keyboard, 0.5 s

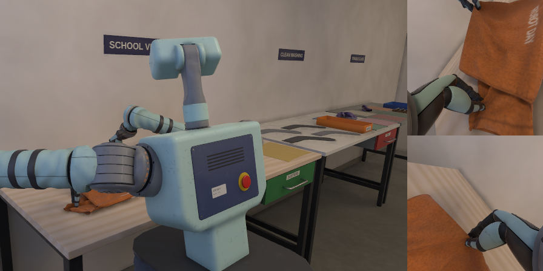R -318 418 1290, 0 100 0, -79 0 62, 0, tips 12 30 105, 17 41 105, 5 43 106. L -407 522 1089, 0 100 0, 43 0 -90, 0, tips 13 -31 106, 18 -41 105, 5 -41 106. Base. Camera 1336, 1 24 97, 100 -5 0

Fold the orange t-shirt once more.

R> d36 r47 s32 k1 q2 l1
